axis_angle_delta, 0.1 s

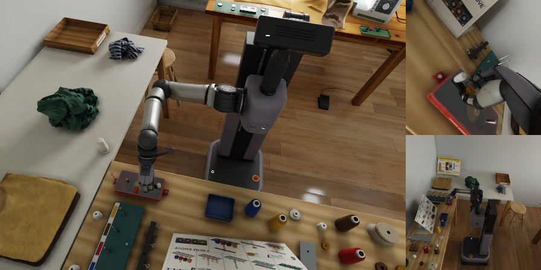R 434 -405 830, -1 0 -100, 100 1 -1, 16, tips 14 25 104, 20 53 105, 5 54 105, -8 34 53. Base. Camera 760 -202 1728, -55 -3 -83, -14 99 6

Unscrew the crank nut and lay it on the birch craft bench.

position: 0.0 -0.2 0.1; rotation: 0.00 -0.02 1.00 32.5; gripper: 0.1; thumb: 0.1 2.0 -0.7; index: -0.2 -1.3 -0.4; middle: 0.0 -1.1 -0.4; ring: 0.0 0.0 -0.2
base: 0.0 0.0 0.0
